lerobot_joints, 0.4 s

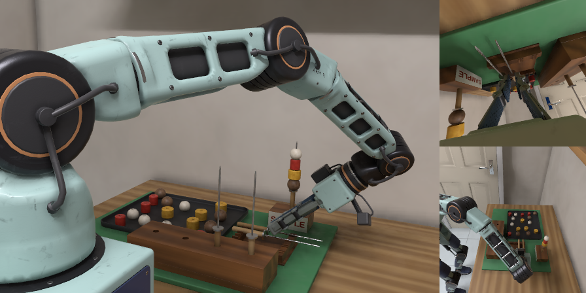R joints 20 76 -18 51 58 89 41, 613 -102 889, 1 74 -67, -100 1 0, 14. Torso joints 423. Base. Camera -258 -327 1256, 90 39 -22, 40 -92 3
{"j1.pos": 20.5, "j2.pos": 76.4, "j3.pos": -17.8, "j4.pos": 51.2, "j5.pos": 57.9, "j6.pos": 89.0, "j7.pos": 40.6, "grip.pos": 10, "t1.pos": 423.2, "forward.pos": 0.0, "left.pos": 0.0, "turn_left.pos": 0.0}

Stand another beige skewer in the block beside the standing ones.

{"j1.pos": 20.8, "j2.pos": 78.7, "j3.pos": -17.3, "j4.pos": 49.7, "j5.pos": 58.0, "j6.pos": 88.0, "j7.pos": 40.3, "grip.pos": 10, "t1.pos": 423.3, "forward.pos": -0.1, "left.pos": -0.2, "turn_left.pos": 0.0}
